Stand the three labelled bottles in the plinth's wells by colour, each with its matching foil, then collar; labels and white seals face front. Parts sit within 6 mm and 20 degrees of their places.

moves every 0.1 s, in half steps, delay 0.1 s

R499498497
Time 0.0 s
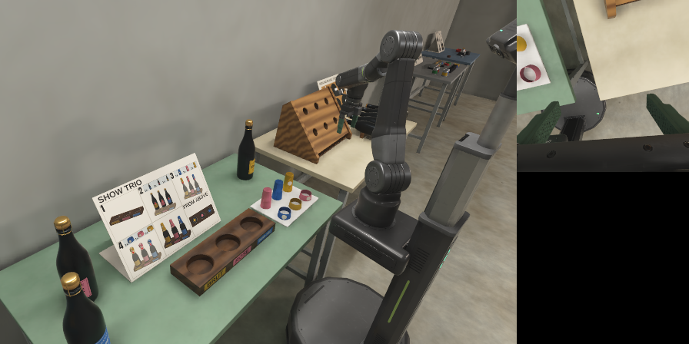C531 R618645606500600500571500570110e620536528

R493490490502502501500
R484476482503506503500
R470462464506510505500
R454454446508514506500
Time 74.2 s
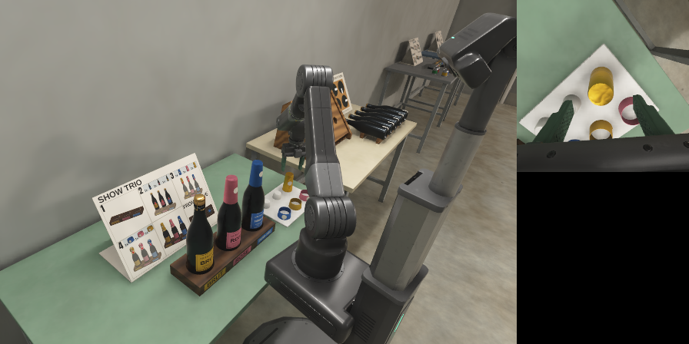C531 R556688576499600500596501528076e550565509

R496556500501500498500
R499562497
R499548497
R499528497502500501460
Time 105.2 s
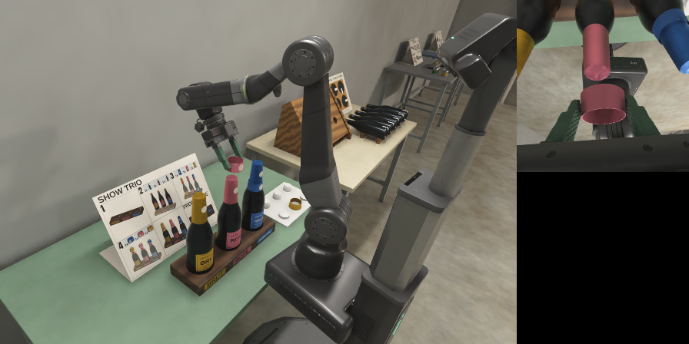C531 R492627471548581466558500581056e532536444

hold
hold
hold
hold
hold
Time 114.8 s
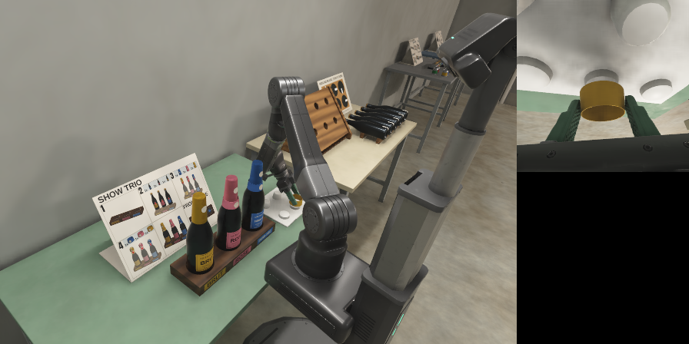C531 R562706543556581483529500596056e530576513

R499484497
hold
hold
hold
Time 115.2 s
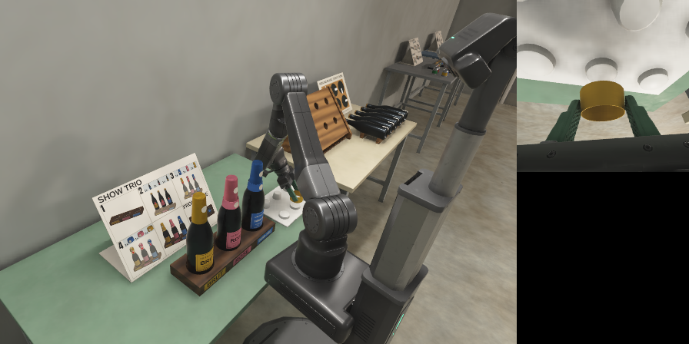C531 R562702543556581483529500596056e531573511

R501476498500502500500
R498450495500504500500
R495424487500506500500
R490406478500508500500
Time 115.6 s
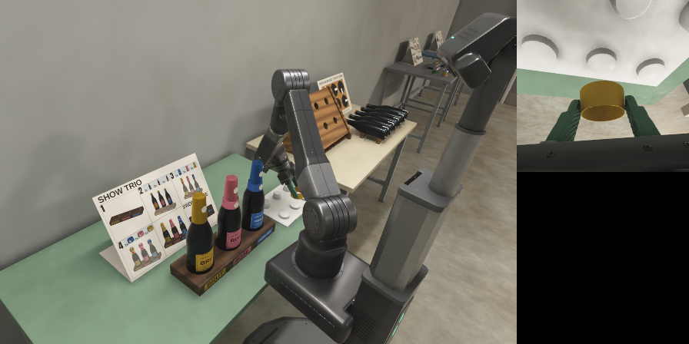C531 R562695542556581482531500595056e532569508

R484396468500512500500
R479398460499512497500
R472404450499514497500
R468408444498516499500
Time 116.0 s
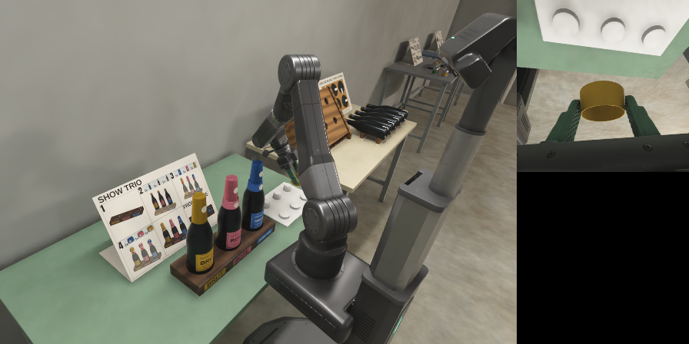C531 R558673535554581478538499592056e535555494

R465412436498516499500
R461416432498516499500
R458422428498518499500
R455426425498518499500
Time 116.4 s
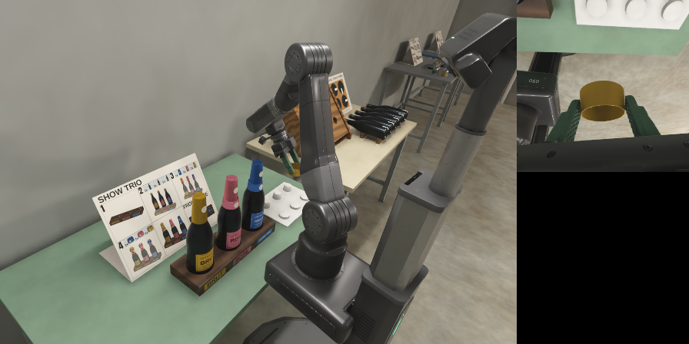C531 R551656523552581472548499588056e538544476

R452430423498518499500
R448434421500518500500
R441438422499520502500
R436442423497520501500
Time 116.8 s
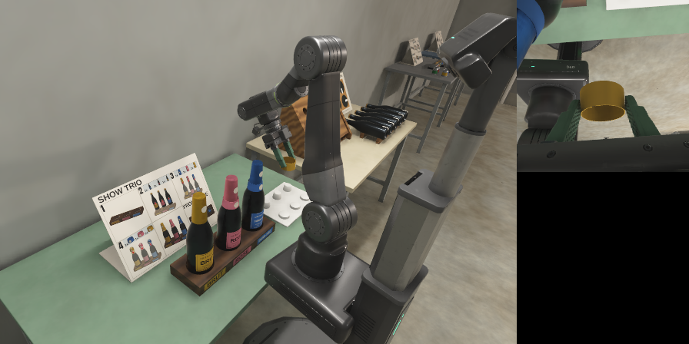C531 R539639504547581465560499580056e542537460

R430450426498518499500
R423456428498518499500
R418464430497520501500
R415470431497520501500
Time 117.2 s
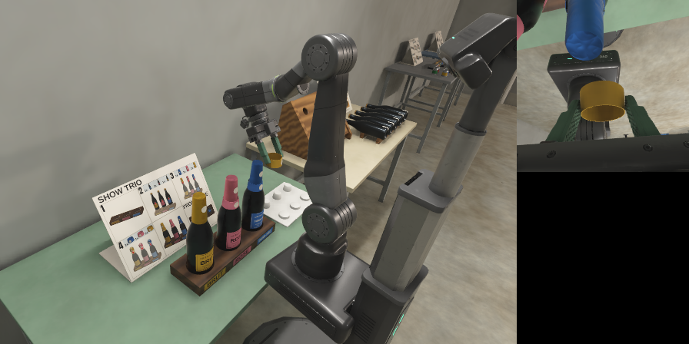C531 R524628488542581459570499571056e545534448

R411474431500518500500
R411476431500518500500
R412478429497518501500
R413480430497520501500
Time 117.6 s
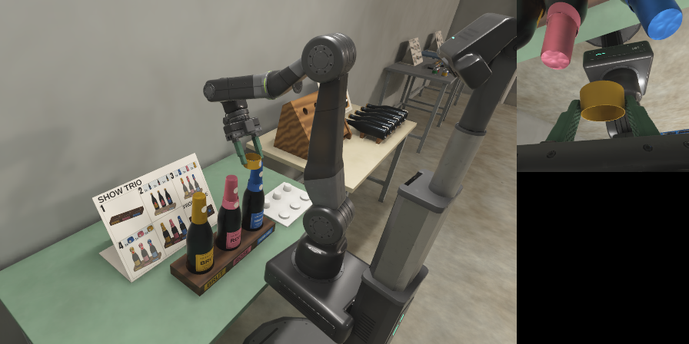C531 R505622473537581454579499561056e544533444

R412484427499520502500
R412488427499520502500
R411496426497520501500
R412506429498520499500
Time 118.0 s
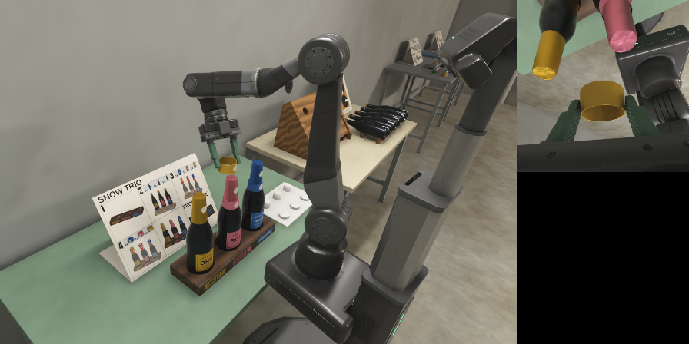C531 R486619457530581449587500550056e541533441

R423524437500518500500
R440540448499518502500
R461546469499514502500
R482544485
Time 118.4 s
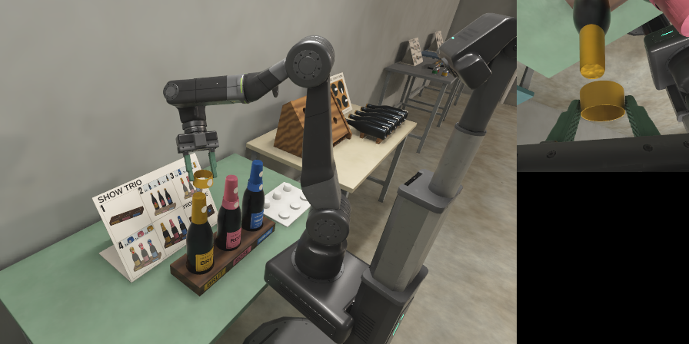C531 R471625444523580445592500539056e533535440

R495528496500504500500
hold
hold
hold
hold
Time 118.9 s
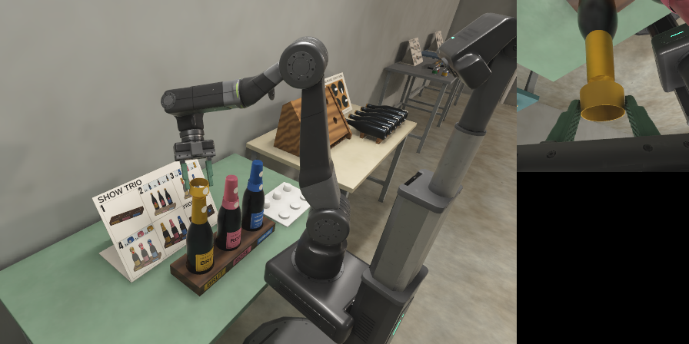C531 R469630443522580444593500536056e530536440

hold
R502500501
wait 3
R504516502
R504534502501500503500
R502548501
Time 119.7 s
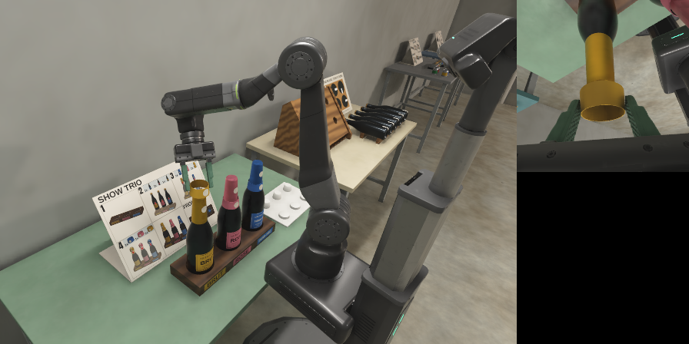C531 R470633443522580444593500536056e529536440

R503554499
R503558499
R502560501
R502560501
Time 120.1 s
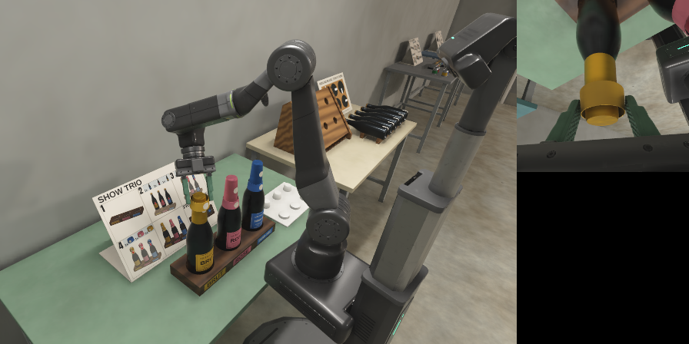C531 R470643443521580445593500536056e523539442

R502558501
R502550501
R503542499
R503530499
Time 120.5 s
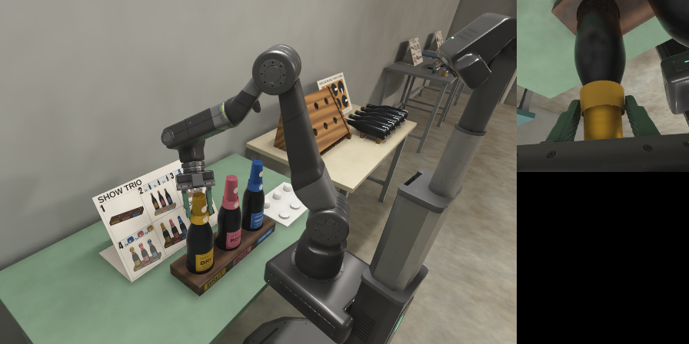C531 R470657443521580445593500536056e515543444

R502518501
R502510501
hold
hold
